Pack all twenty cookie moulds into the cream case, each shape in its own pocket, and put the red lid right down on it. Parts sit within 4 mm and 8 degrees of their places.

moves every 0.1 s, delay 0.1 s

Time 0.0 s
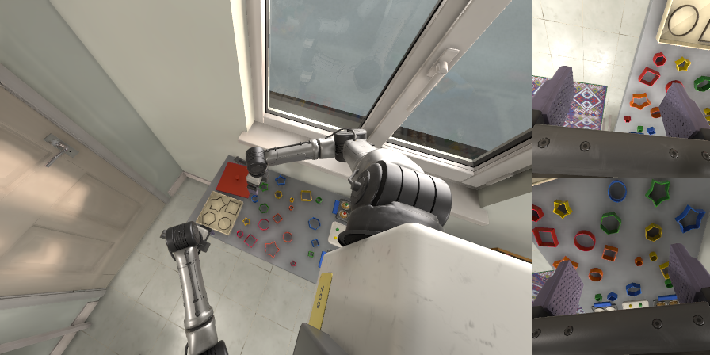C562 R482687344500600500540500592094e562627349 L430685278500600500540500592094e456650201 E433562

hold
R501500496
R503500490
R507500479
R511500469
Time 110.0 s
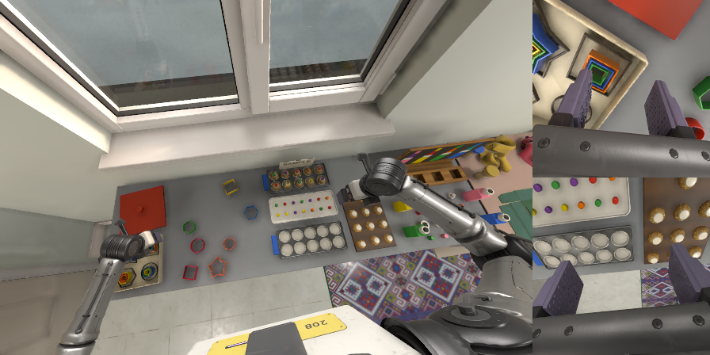C569 R573654293500600500598500520094e638615244 L385696258491599510587503550059e385634174 E488569

L547505524495514497500
L546507523495514497500
L542508521496513497500
L531507516496511497500
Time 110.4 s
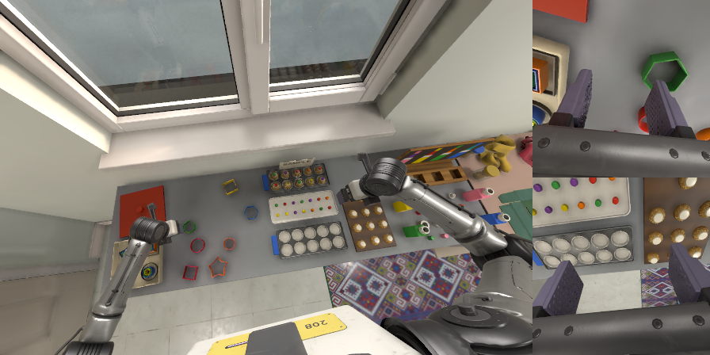C569 R573654293500600500598500520094e638615244 L404698268497600504595502530059e390641187 E488569

L519505510497509498500
L508502504498505499500
L503501501
hold
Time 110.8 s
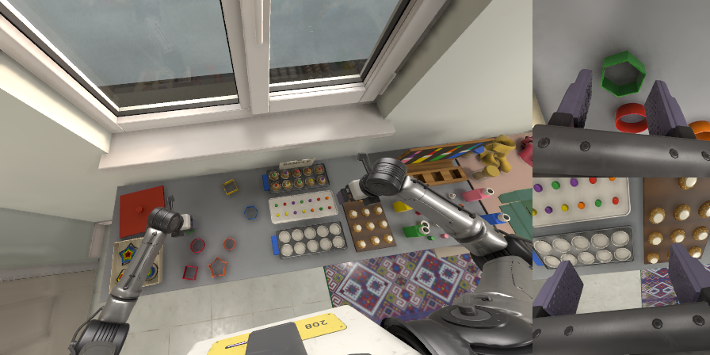C568 R573654293500600500598500520094e638615244 L414700273500600500598500518059e394644194 E488569

hold
L500506500500501500500
L500513499
L500516499500501500500
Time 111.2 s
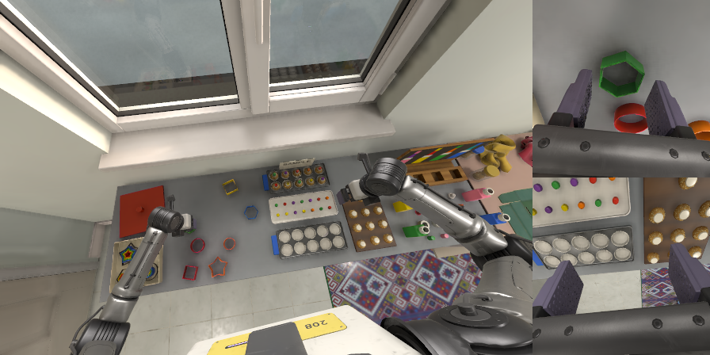C569 R573654293500600500598500520094e638615244 L414701273500600500598500517059e394644195 E488569

L501515499501500500486
L500510500
L500505500
hold
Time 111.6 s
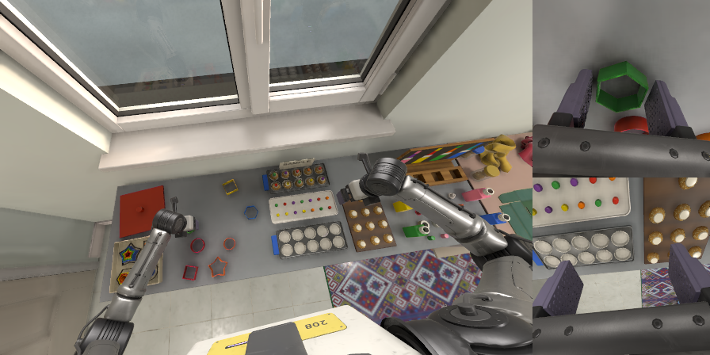C569 R573654293500600500598500520094e638615244 L414707273500600500599500517059e396646195 E488569

hold
hold
hold
hold
L500500500500500500497
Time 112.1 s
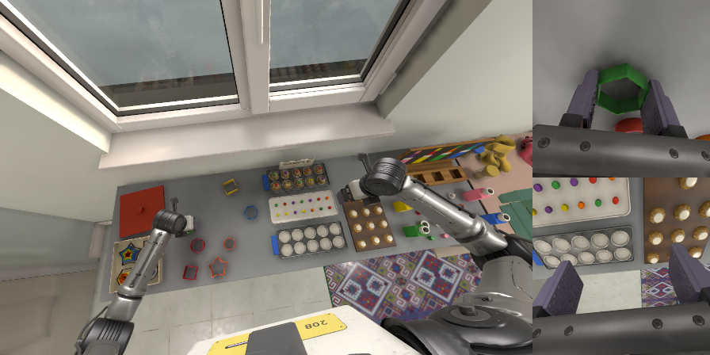C569 R573654293500600500598500520094e638615244 L414707273500600500599500517047e396646195 E488569

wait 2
L500489500500501500500
L498478498
L487475490500503500500
L475479478499506500500
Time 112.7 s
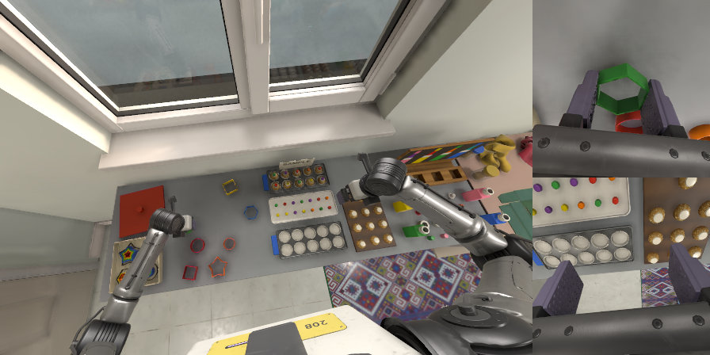C569 R573654293500600500598500520094e638615244 L413702273500600501599500516047e394644194 E488569

L464484468499508500500
L458490463500510500500
L455494461500511500500
L455497460500511500500
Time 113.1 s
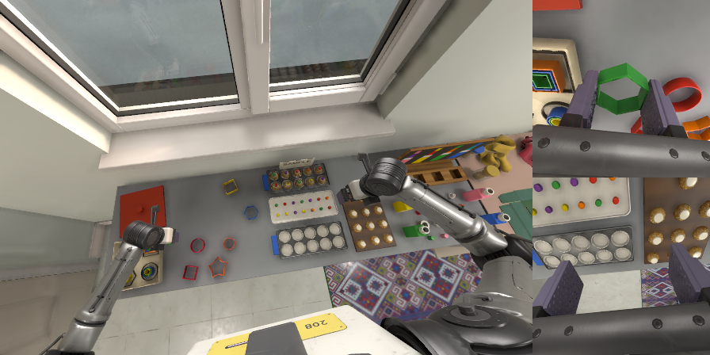C569 R573654293500600500598500520094e638615244 L398696259500600500600500503047e383634183 E488569

L455499461500511500500
L455500461500512500500
L455501461500512500500
L455503461500512500500
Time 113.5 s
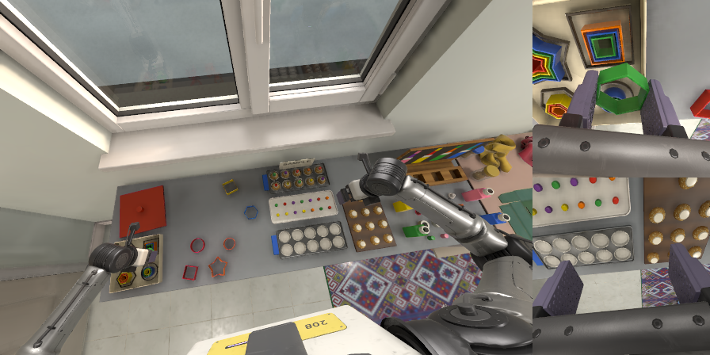C569 R573654293500600500598500520094e638615244 L380695243500600500599500486047e371616171 E488569

L456505461500511500500e486462486
L459506463500510500500
L469506472500508500500
L478505482500507500500
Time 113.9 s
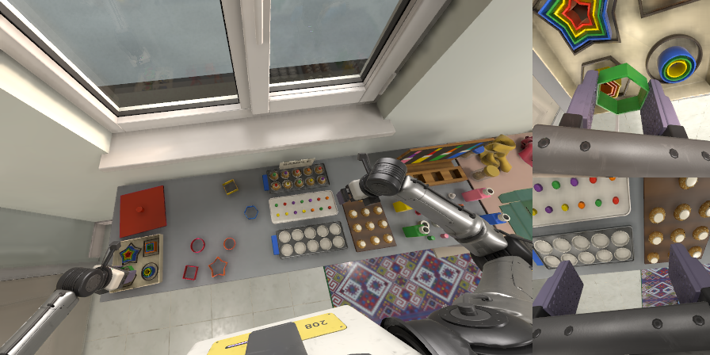C569 R573654293500600500598500520094e638615244 L364697229500600501596500473047e364600165 E488569

L490503491
hold
hold
hold
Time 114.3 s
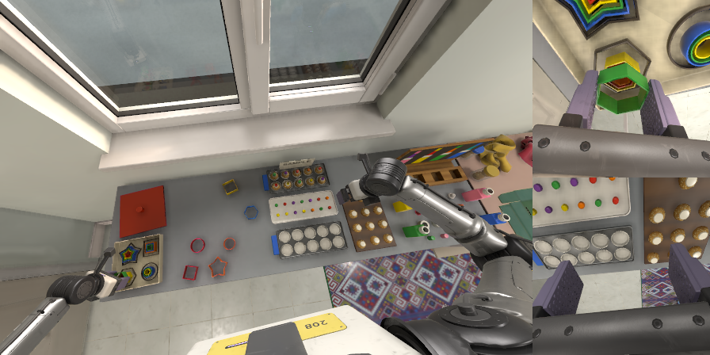C569 R573654293500600500598500520094e638615244 L358699224500600501594500467047e363596165 E488569

hold
L500500500
L500502500
L499506500
L500511500
L500516500
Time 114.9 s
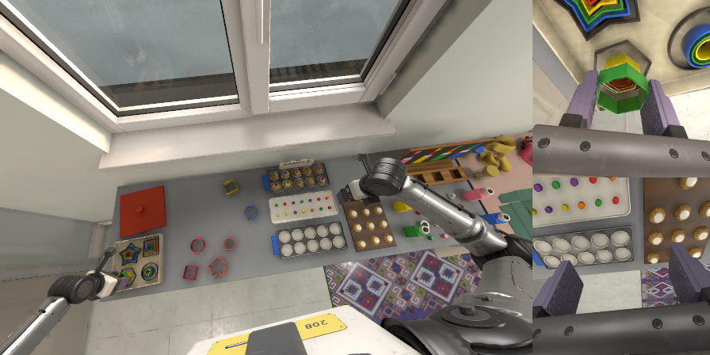C569 R573654293500600500598500520094e638615244 L358699224500600501594500467047e363597165 E488569

L500516501500501501500
L500513500
L500508500500500500506
hold
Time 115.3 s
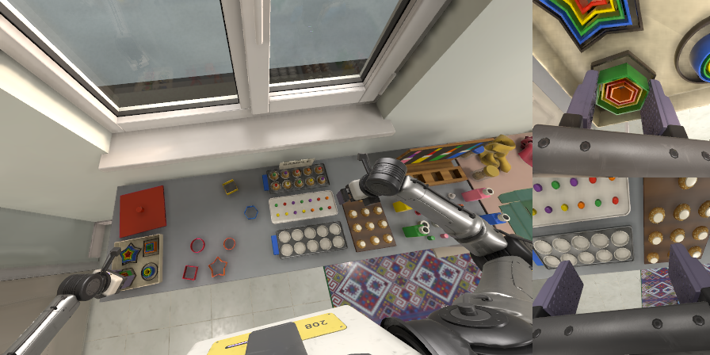C569 R573654293500600500598500520094e638615244 L358706224500600501594500466047e366604165 E488569

L500501500
hold
hold
hold
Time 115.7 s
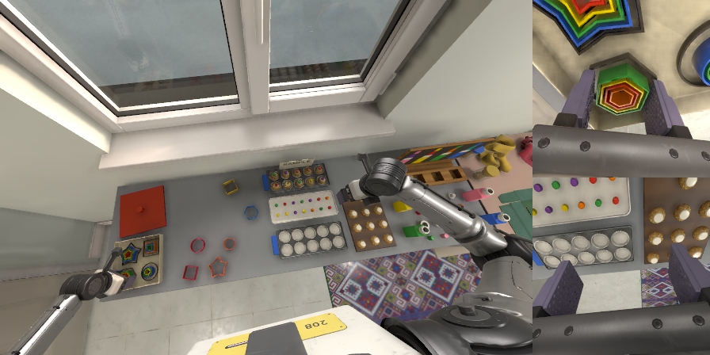C569 R573654293500600500598500520094e638615244 L358707224500600501594500467053e367605165 E488569

L499490500
L501480500500500500505
L510476501500499500500
L523479502500497500500
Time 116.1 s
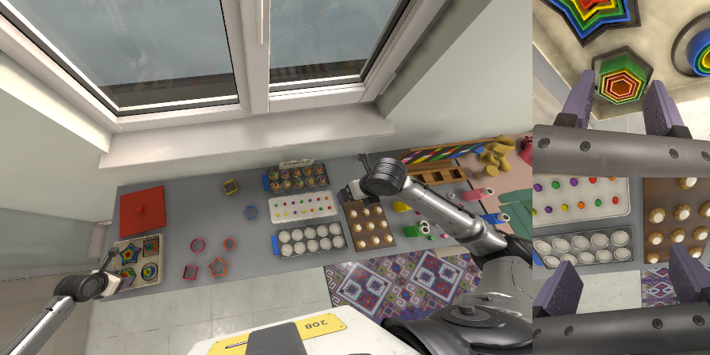C569 R573654293500600500598500520094e638615244 L358702224500600501594500467053e365601164 E488569

L539486502500496500500
L548492503500496500500
L553497504500496500500
L554499504500495500500
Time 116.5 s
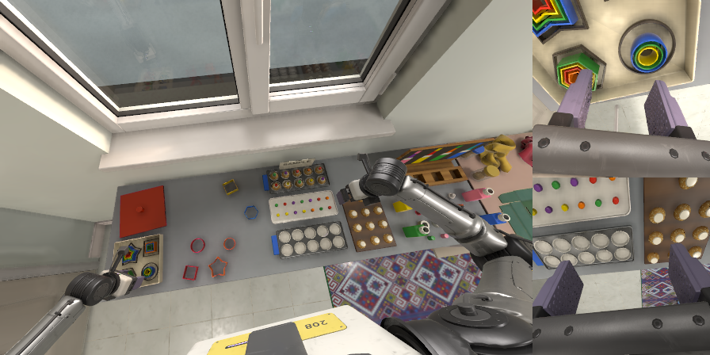C569 R573654293500600500598500520094e638615244 L375696225499600501596501472058e364598162 E488569

L554501504499495499500
L553503504499495499500
L553504505500495500500e527539493
L554506504500495500500e531540493
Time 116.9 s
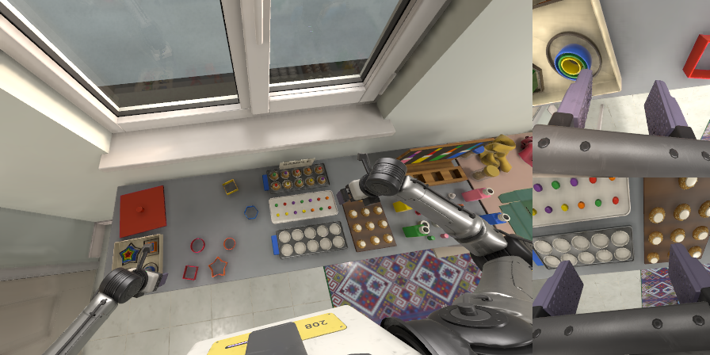C569 R573654293500600500598500520094e638615244 L394696227500600500598500478058e372610159 E488569

L552507503500495500500
L548507503500495500500
L535507503500496500500
L523505502500497499500
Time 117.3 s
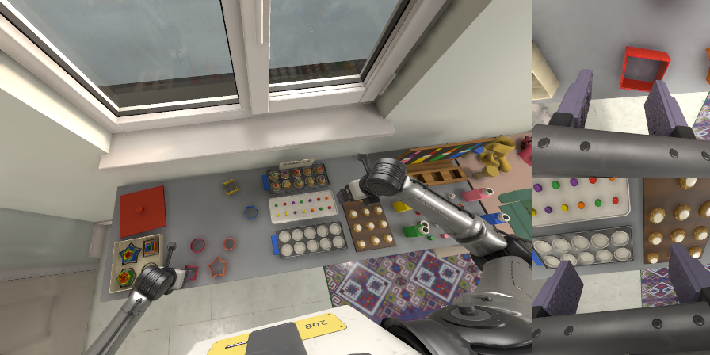C569 R573654293500600500598500520094e638615244 L418700228499600500599501486058e384626158 E488569

L510503501
L503501500
hold
hold
hold
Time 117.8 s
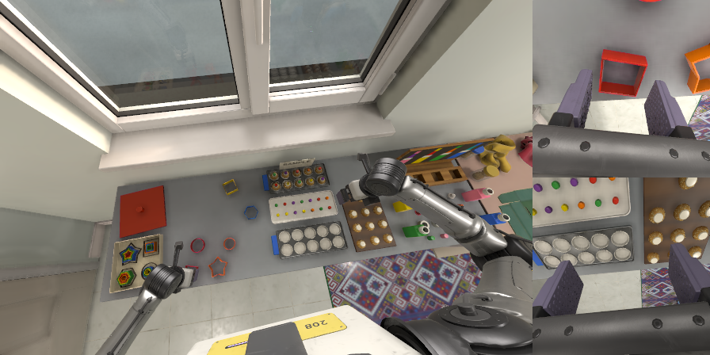C569 R573654293500600500598500520094e638615244 L422701229500600500599500488058e389630158 E488569

L500506500
L500513500
L500516500
L500515500500500501487
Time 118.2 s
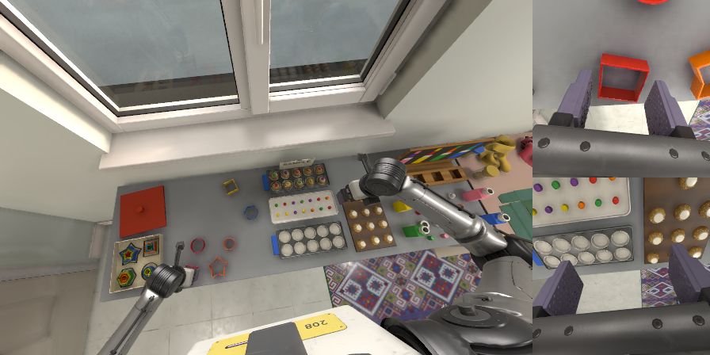C569 R573654293500600500598500520094e638615244 L422704229500600500599500488058e390631158 E488569

L500510500
L501505500
hold
hold
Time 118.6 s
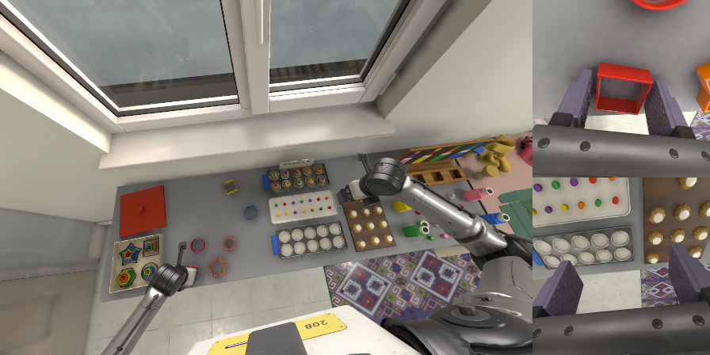C569 R573654293500600500598500520094e638615244 L422708229499600500599500488054e391633159 E488569

hold
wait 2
L499500500500500500497
hold
hold
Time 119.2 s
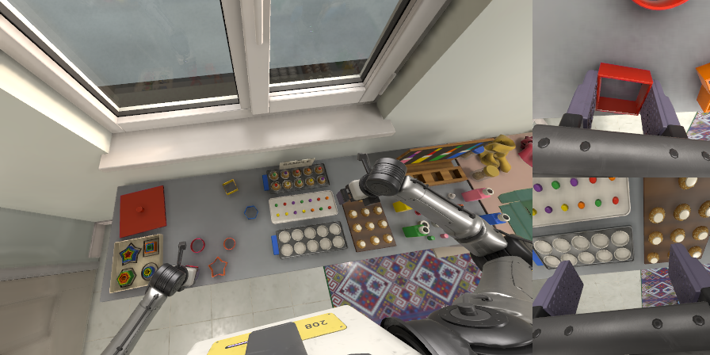C569 R573654293500600500598500520094e638615244 L422708229499600500599501488047e391633159 E488569

hold
L501490500
L499481501
L490476505500498500500
L480477510500496500500
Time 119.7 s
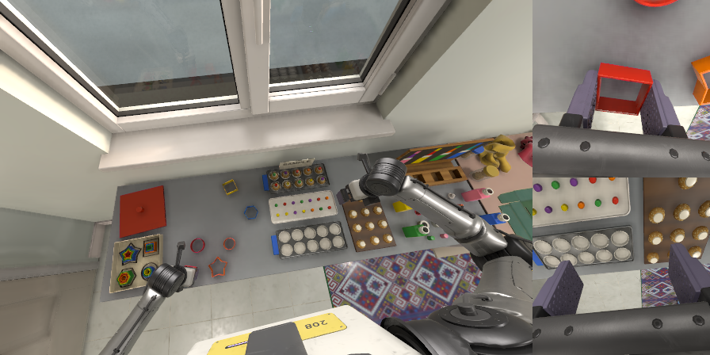C569 R573654293500600500598500520094e638615244 L421704229499600500599501488047e390632158 E488569

L468482517500494500500
L459488522500493500500
L455494524500492500500
L454497525500491500500
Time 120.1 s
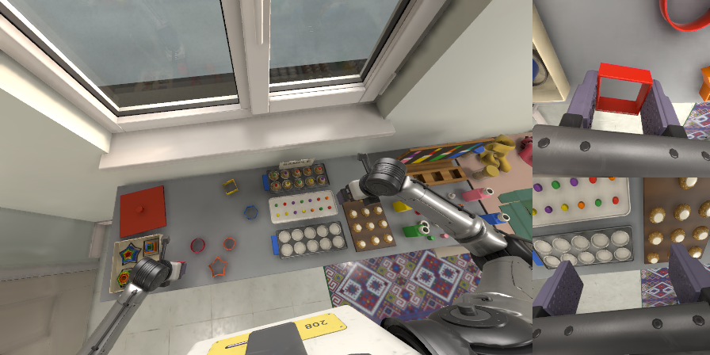C569 R573654293500600500598500520094e638615244 L410696235500600500600500495047e383627161 E488569

L454500524500491500500
L454502524500491500500
L456505523500492500500
L460506522501493500500
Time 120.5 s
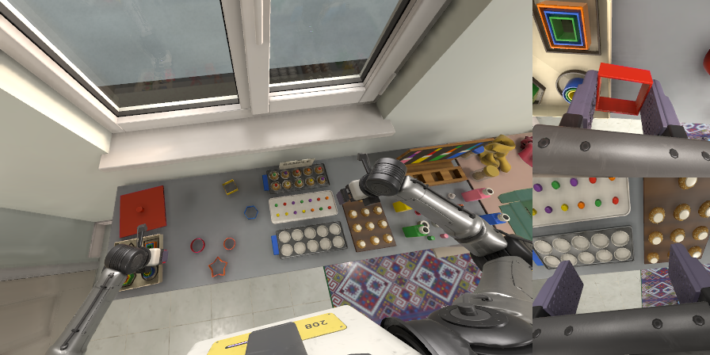C569 R573654293500600500598500520094e638615244 L391696245500600499600500508047e379625168 E488569

L470506516500494501500
L481505510500494501500
L492504504
L498502501
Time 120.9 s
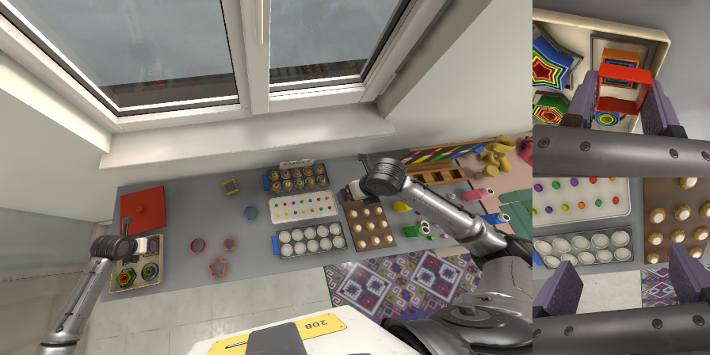C568 R573654293500600500598500520094e638615244 L377698252500600499598501517047e378627174 E488569

hold
hold
L500504500
L500508500
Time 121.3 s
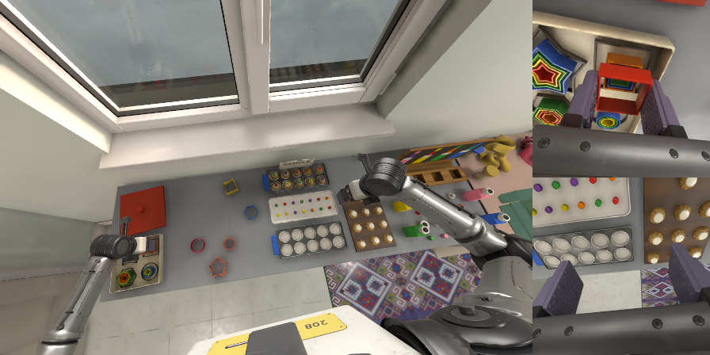C569 R573654293500600500598500520094e638615244 L377699252499600500598501518047e378627175 E488569

L500513500
L500516501
L500515500
L500511500500499500506
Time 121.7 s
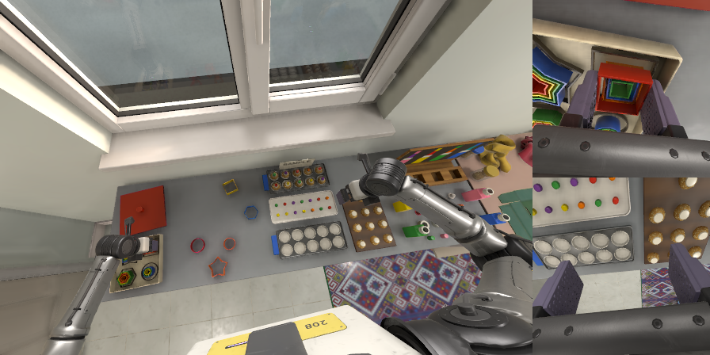C569 R573654293500600500598500520094e638615244 L377704252499600500598501518047e380629176 E488569

L500506500
L500502500500500500500
hold
hold
hold
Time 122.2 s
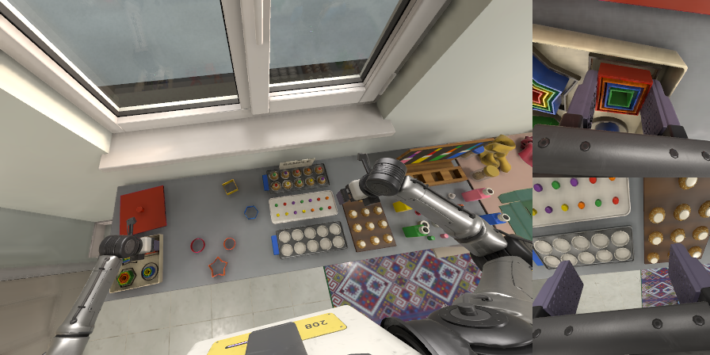C569 R573654293500600500598500520094e638615244 L377707253500600500598500519047e381631177 E488569

hold
hold
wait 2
L500490500
L503480500500500500505
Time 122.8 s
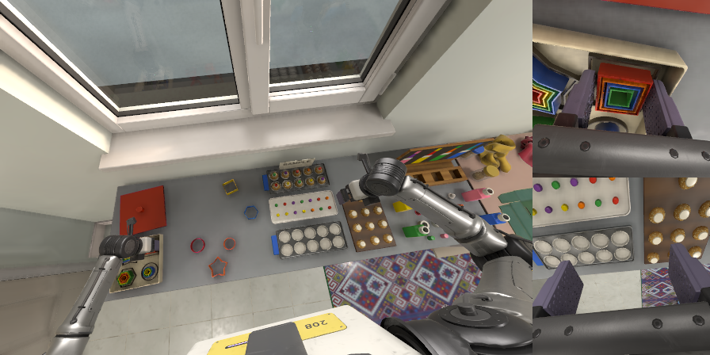C569 R573654293500600500598500520094e638615244 L377707252500600500598501519053e381631177 E488569

L514476501
L530481501
L545487502500501500500
L554493502
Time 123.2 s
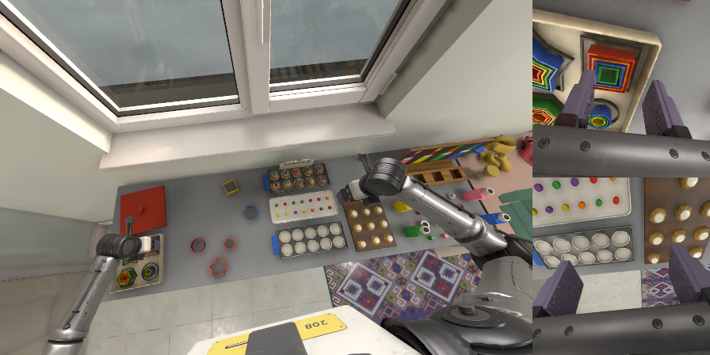C569 R573654293500600500598500520094e638615244 L383698253499600500598501519053e380629175 E488569

L557496503e521522502
L557498503500501499500
L558500503
L557501503500501500500
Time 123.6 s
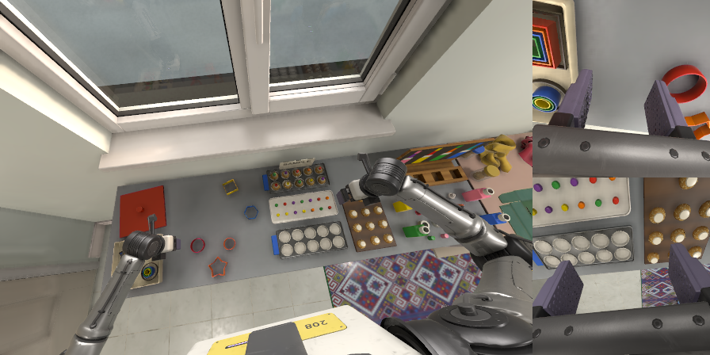C569 R573654293500600500598500520094e638615244 L405696254500600500598501518058e387636175 E488569

L557503503500501500500
L557503503
L557504502500501499500
L557505502
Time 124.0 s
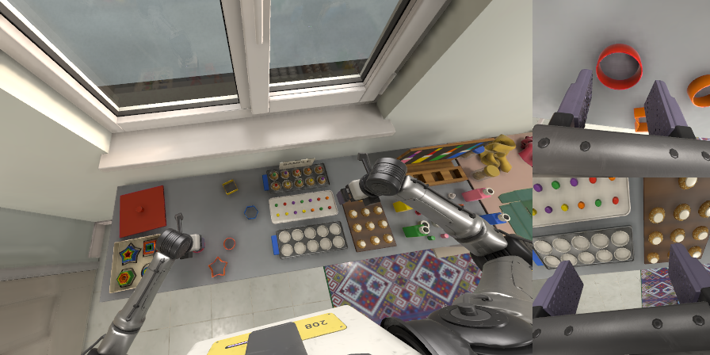C569 R573654293500600500598500520094e638615244 L429697255499600500599501516058e399646179 E488569

L555506503500501500500
L552507503500501500500
L540506502
L526505501
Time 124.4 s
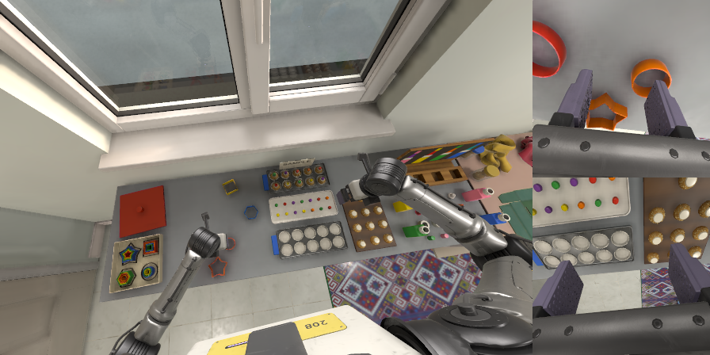C569 R573654293500600500598500520094e638615244 L452699256500600500599500515058e413653184 E488569

L511502500500501500500
hold
L500500500
hold
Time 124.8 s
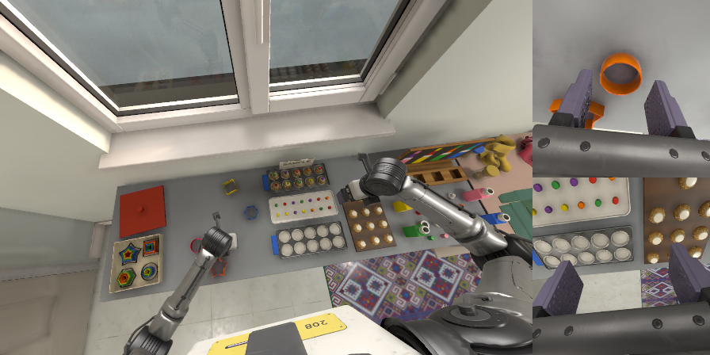C569 R573654293500600500598500520094e638615244 L459700256500600500599500514058e418655185 E488569

L500502499
L500507499
L499513499
L500516500
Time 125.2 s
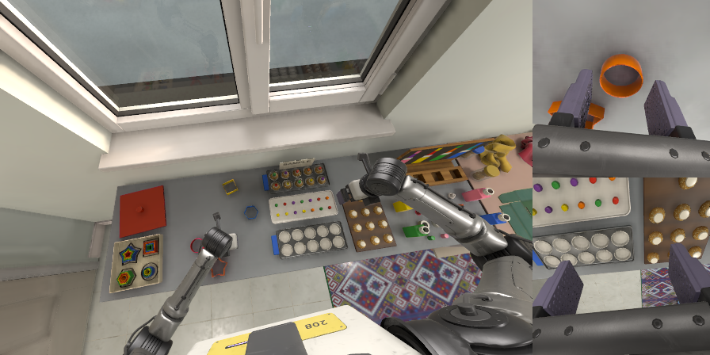C569 R573654293500600500598500520094e638615244 L459702256500600500599500514058e418655185 E488569

L500515500500500500487
L500510500
L500505500
hold
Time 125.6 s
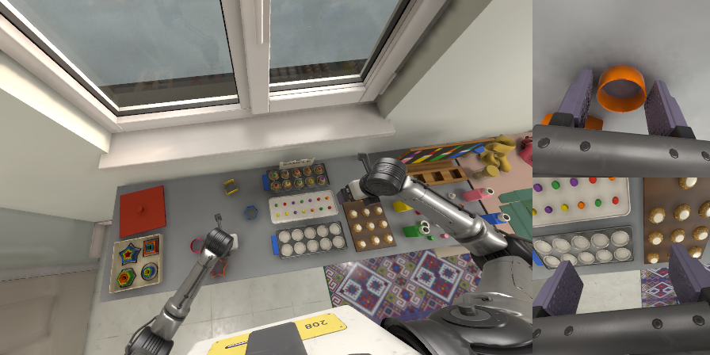C569 R573654293500600500598500520094e638615244 L459707256500600500599500514058e419655185 E488569

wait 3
L500500500500500500496
hold
hold
L499489500
L497479499
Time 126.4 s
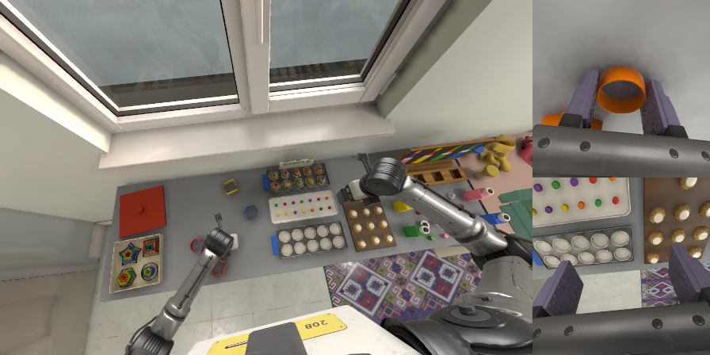C569 R573654293500600500598500520094e638615244 L459708256500600500599500514048e419656185 E488569

L486475496
L472480491
L457485485
L449490482
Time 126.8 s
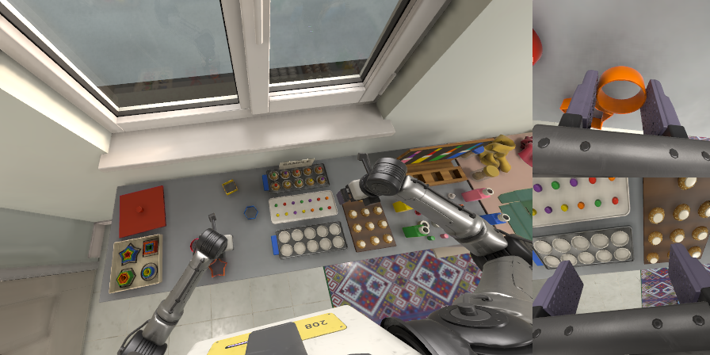C568 R573654293500600500598500520094e638615244 L453699254500600500599500514048e414653183 E488569

L445494482
L445497482
L445498482
L445499481
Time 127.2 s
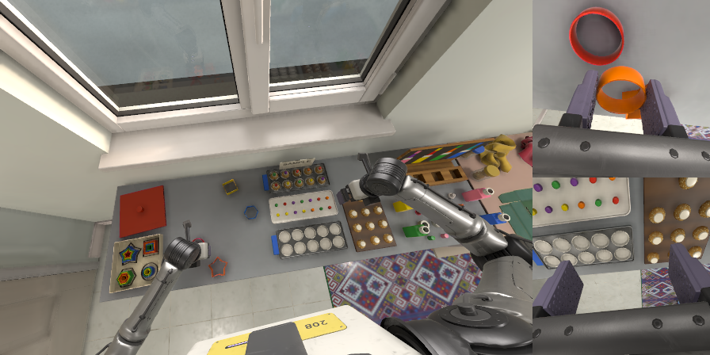C569 R573654293500600500598500520094e638615244 L432696247500600500599500514048e398643173 E488569

L445500481
L445502482
L445503482
L446503482
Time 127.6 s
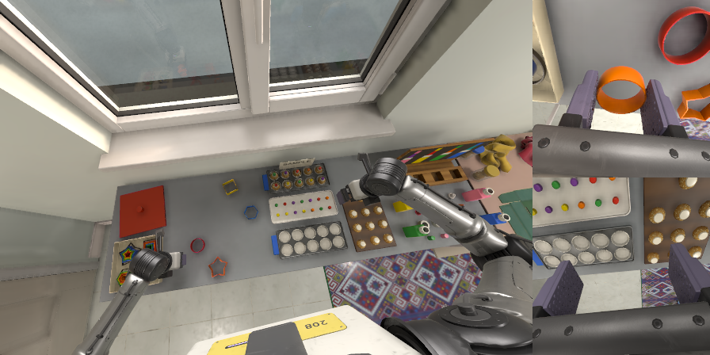C569 R573654293500600500598500520094e638615244 L409696239500600500599500514048e384629164 E488569

L447504482
L450505483
L461506487
L475505491
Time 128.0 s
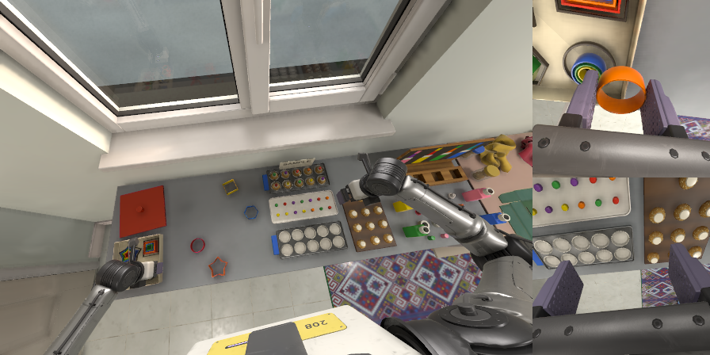C569 R573654293500600500598500520094e638615244 L389697233500600500599500514048e375616159 E488569

L488503496
hold
hold
hold
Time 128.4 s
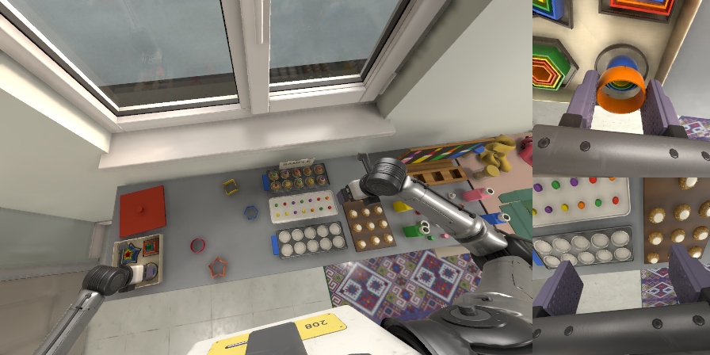C569 R573654293500600500598500520094e638615244 L380699230500600500599500514048e373612159 E488569

L501504499
L500509499
L500514500
L500516500
L500514500
